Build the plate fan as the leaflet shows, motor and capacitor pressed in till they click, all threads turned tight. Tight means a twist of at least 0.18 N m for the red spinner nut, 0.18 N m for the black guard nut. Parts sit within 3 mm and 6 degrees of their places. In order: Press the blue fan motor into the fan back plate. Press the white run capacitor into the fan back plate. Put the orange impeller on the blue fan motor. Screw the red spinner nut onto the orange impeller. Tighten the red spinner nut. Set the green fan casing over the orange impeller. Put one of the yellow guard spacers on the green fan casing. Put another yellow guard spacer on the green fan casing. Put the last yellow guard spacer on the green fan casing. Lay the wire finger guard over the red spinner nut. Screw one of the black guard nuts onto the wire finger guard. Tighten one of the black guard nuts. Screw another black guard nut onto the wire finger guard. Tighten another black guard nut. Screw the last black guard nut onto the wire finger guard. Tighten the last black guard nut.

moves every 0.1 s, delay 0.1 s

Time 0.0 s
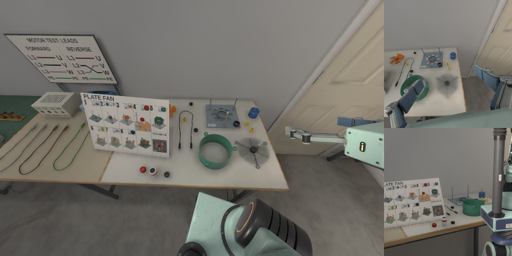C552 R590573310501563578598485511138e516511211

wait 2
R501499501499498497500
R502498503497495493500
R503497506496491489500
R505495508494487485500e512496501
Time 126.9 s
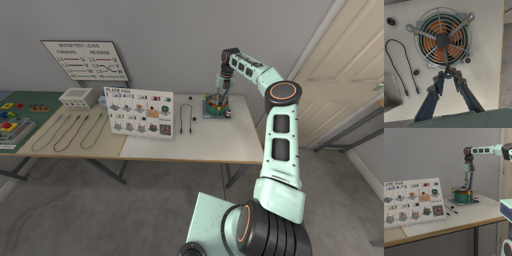C552 R547639415500600500600500497025e570567330

R499504499499557500500
R498505499499557500500
R498505500499557500500
R497505500499556500500e498498500
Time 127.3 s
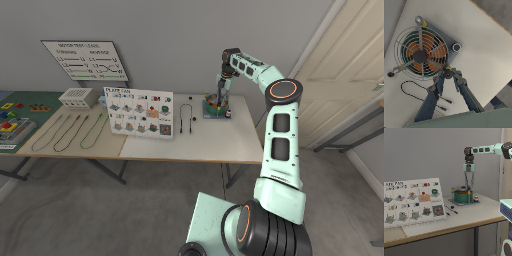C552 R548639415500600500563500423025e570565330

R497505500499556500500e499499500
R497505501499557500500e496498501
R497505501499557500500e495497501
R497505502499557500500e495497501
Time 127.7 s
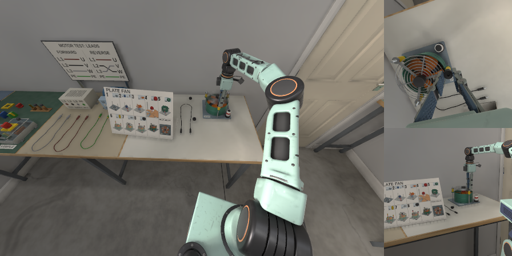C552 R548639414500600500483500401025e569563330

R497505502499557500500e494497501
R497505503500558500500e494496501
R497505503500558500500e495496500
R498505503500557500500e495496500
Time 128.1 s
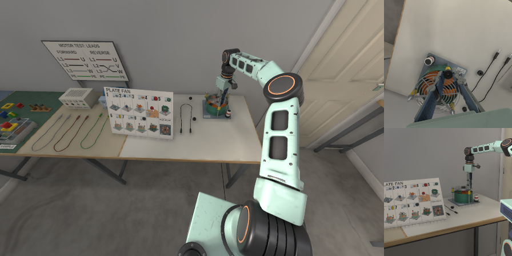C552 R547639414500600500415500448025e567560329

R498505503500557500500e494496500
R499505504500557500500e494496500
R499505504500557500500e493496501
R500505504500557499500e492497501
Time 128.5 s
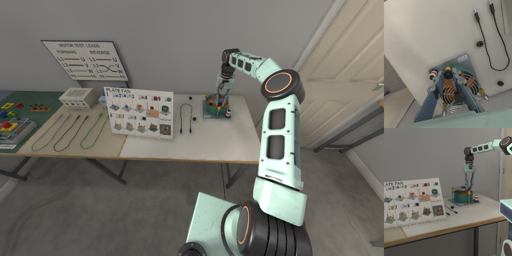C552 R547639414500600500405500530025e565558329

R500506503500557499500e493497500
R501506503500558499500e493496500
R501506503500557499500e492497501
R501506502499558499500e492498501
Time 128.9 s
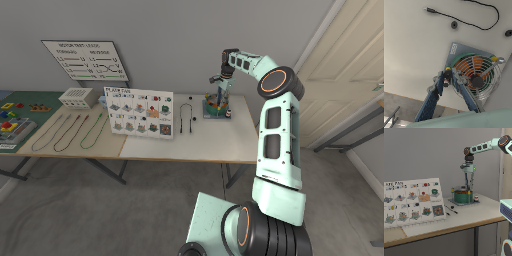C552 R546639414500600500460499592025e562555329

R502506502499558499500e491499502
R502506501499557499500e491499503
R502506501499557499500e491499502
R502506500499557499500e491499503
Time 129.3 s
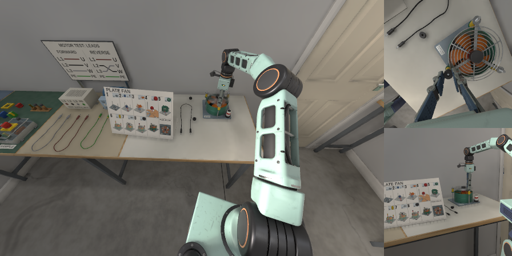C552 R547639415500600501544499590025e559553329

R502506500498554499500e492501502
R501506499498534499500e495502502
R501506499499512499500
hold
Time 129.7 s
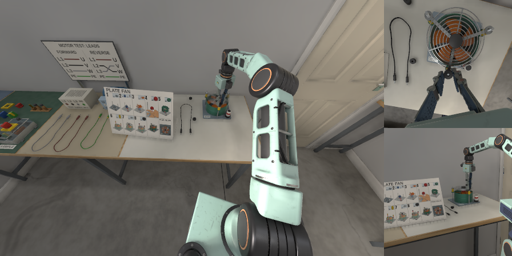C552 R547639415500600500592500540025e556553329

hold
R500501501500500500500
hold
hold
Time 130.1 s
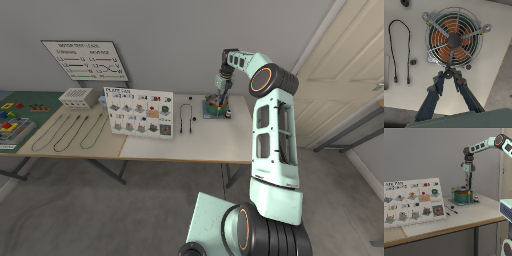C552 R547639415500600500592500539025e556553329

hold
R500500500
hold
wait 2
R500501500500496500510
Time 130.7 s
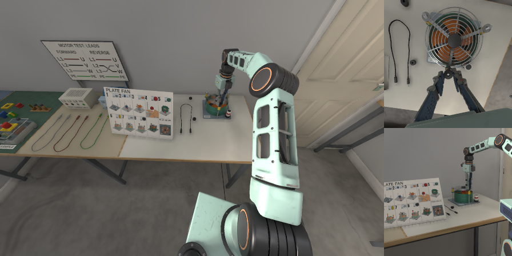C552 R547639415500600500592500539025e556553329

R500503500499476500509
R500505500499453500500
R501503500500443500500
R501501499501441501500
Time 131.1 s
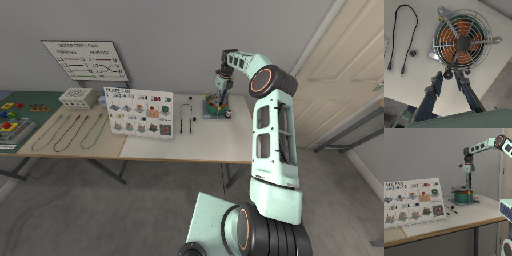C552 R547640415501600499572500569034e556554329

R500500500501440501500e511503499
R500499500500441500500
R499500500500441500500
R500499500500441501500e509506500
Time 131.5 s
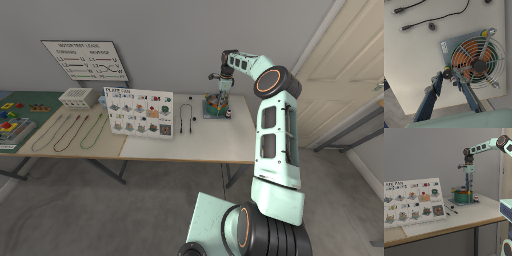C552 R547640415501600500491500600034e560555329

R500500500500440501500
R500500500500441501500
R499500500500441500500
R500500500500441500500e508508501
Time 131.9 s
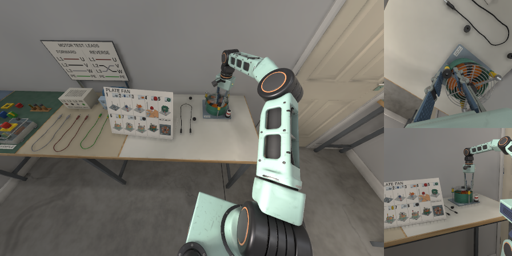C552 R547640415500600500416500555034e563557329

R500500500500441500500
R501500500500442501500
R499499500500441501500
R500500500500440501500
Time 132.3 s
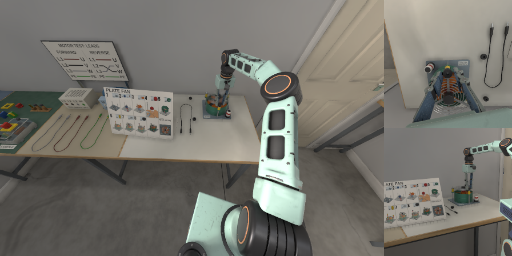C552 R547640415500600500405500470034e566560329

R500500500501440500500e505506502
R500499500501440500500
R500499500500441500500
R500500500500441500500
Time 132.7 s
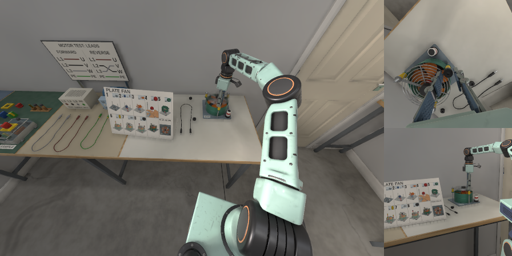C552 R547640415500600500465500406034e568562329

R500500501500441501500e503508501
R500500500500441501500
R500500500500441500500
R500499500501449500488
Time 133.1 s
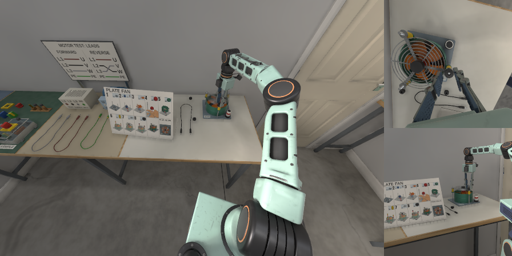C552 R547640415499600499551500414034e569565330

R500500500500491500500e502504500
R501500500500535500500
R498500501500555500500
R497500502500560500500
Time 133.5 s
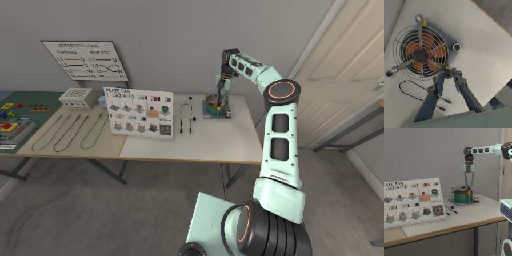C552 R547639414500600499565499424025e569566330

R497500502500561500495e497495499
R497500502500561500500
R497500503500560500500
R496501503500561500500e495495500
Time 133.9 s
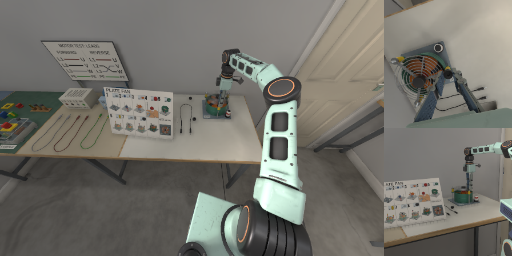C552 R547639414500600499482499402025e568563330

R496501504501561499500e496496500
R497501504501560500500
R497501505501560500500
R498501505501561500500
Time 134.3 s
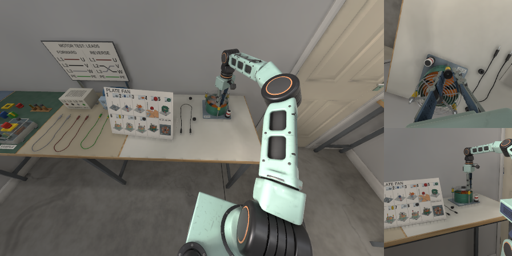C552 R547639414500600499412500453025e567561330

R498501505501561500500
R498501503501560499500e496495499
R498501503501560499500
R498501503501561500500
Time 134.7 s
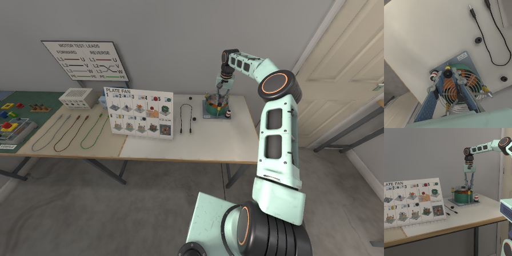C552 R547640414500600500408500540025e564558330

R498501503501561500500
R498501503501560499500
R498501503500561499500e492498501
R498501503500561499500
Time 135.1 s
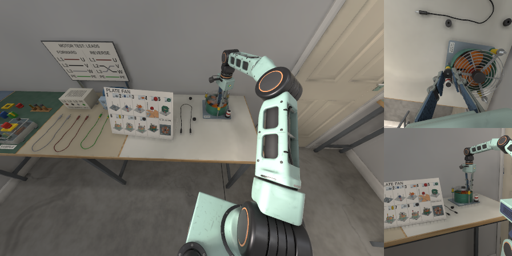C552 R547640414500600500474500597024e561556329

R498501503500560499500
R498501503501560499500
R498501503501560499500e493497500
R499501503501556499500
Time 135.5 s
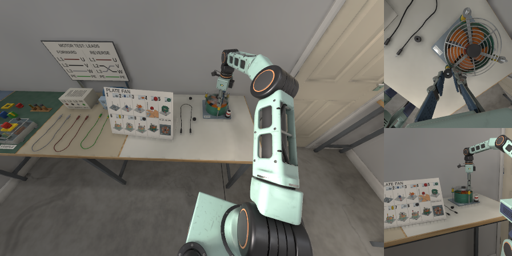C552 R547639414501600499560500580025e557554329

R499501504501536500500
hold
R499501503501503500500
hold
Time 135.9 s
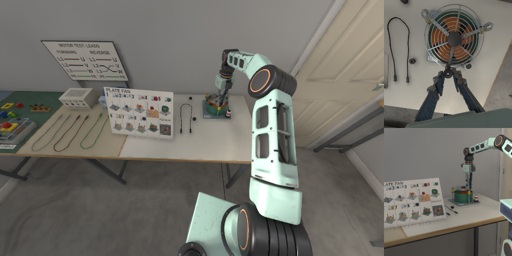C552 R547639415500600499592500539024e555554330

R500501501500500500500
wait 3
R500500500500500500500
hold
hold
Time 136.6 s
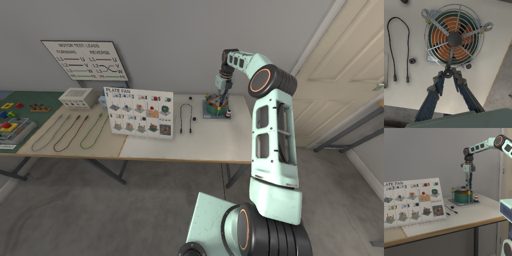C552 R547639414500600498592500539024e556554329

hold
R500500501501497500510
R499501502501477500509
R499501503501454501500
R500501502501443501500
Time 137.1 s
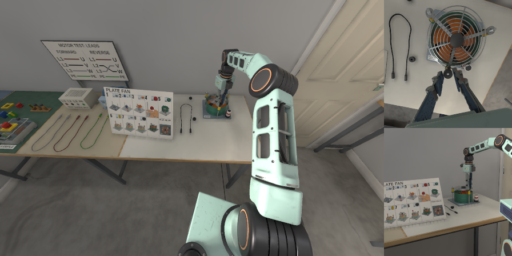C552 R547639415501600499585500553034e556554329

R500500500500440500500
R499500500500440500500e509505500
R500500500500441501500
R501500500500441501500
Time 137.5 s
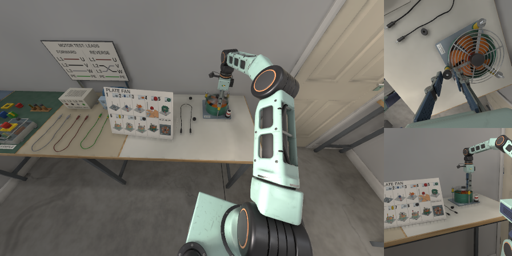C552 R547640415501600500514500599034e559555329

R500500500500440501500
R499500500500441501500e509507500
R500500500501441501500
R501500500501440500500
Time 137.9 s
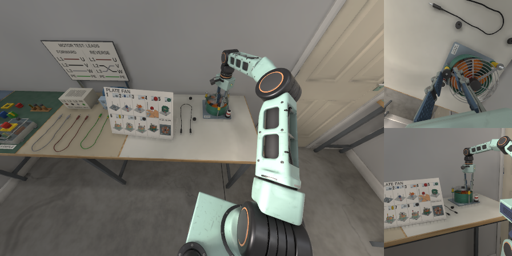C552 R547640415500600500431500573034e563557329

R500500500500441500500
R499500500500441500500
R500500500500441501500e507508500
R501500499500441500500
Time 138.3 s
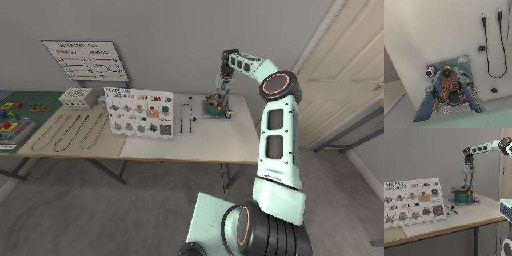C552 R547640415500600501400500491034e565559329

R500500500500440500500
R499500500500441500500
R500500500500441501500e505508501
R501500500500441501500
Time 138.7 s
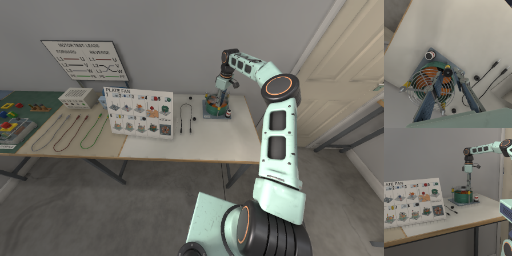C552 R547639415500600500445500417034e567562329

R501500500501441500500
R499500500501441500500
R499499500500440500500e503508501
R500500500500440500500
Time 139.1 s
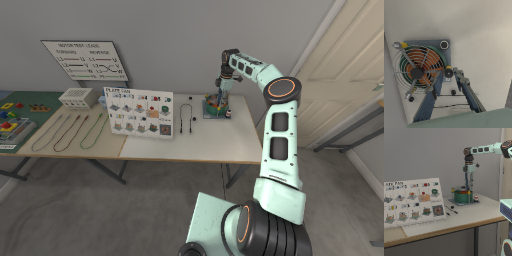C552 R547640415500600500530500405034e569564330

R501501500500449501488
R500500500500491500500
R500500500500536500500
R498500501500555500500e498497499
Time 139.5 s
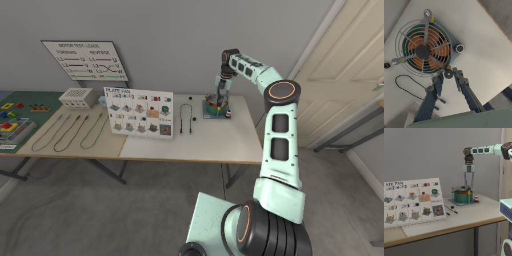C552 R547640414500600499578499437027e569566330

R497500501500559500500
R497500502500560500500
R497500502500560500496
R497500503500560500500e496496500
